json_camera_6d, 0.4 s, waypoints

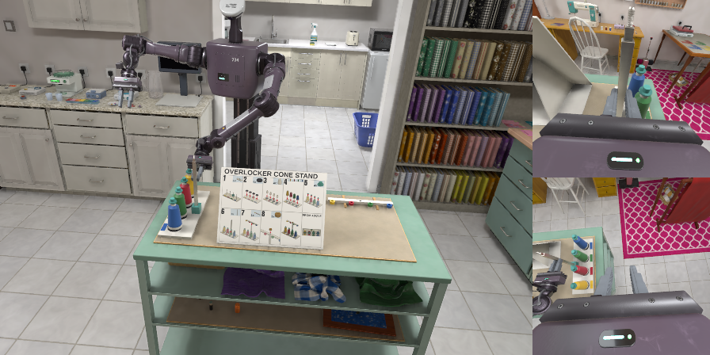R -623 -320 1718, -8 99 -13, -100 -7 4, 30. L -313 2 1729, -8 74 -67, -100 -7 5, 13. Base. Camera 1808, 4 -89 -46
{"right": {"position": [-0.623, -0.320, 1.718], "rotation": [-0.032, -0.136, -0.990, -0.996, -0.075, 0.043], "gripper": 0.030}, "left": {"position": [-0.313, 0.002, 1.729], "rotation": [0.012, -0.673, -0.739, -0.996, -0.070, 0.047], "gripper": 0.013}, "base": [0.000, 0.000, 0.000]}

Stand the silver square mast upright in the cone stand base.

{"right": {"position": [-0.623, -0.319, 1.718], "rotation": [-0.032, -0.136, -0.990, -0.996, -0.075, 0.043], "gripper": 0.030}, "left": {"position": [-0.313, 0.006, 1.730], "rotation": [0.009, -0.673, -0.739, -0.996, -0.073, 0.054], "gripper": 0.023}, "base": [0.000, 0.000, -0.001]}
